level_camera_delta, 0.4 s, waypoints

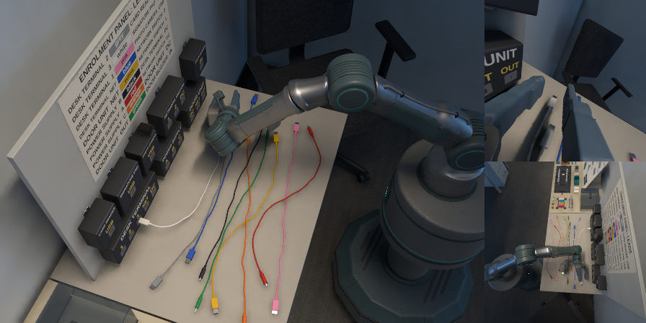R -37 1175 1062, 11 36 93, 99 -12 -7, 36. Base. Camera 1254, -1 82 57, 100 1 0

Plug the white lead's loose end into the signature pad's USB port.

R511532525501514499500 B500500500
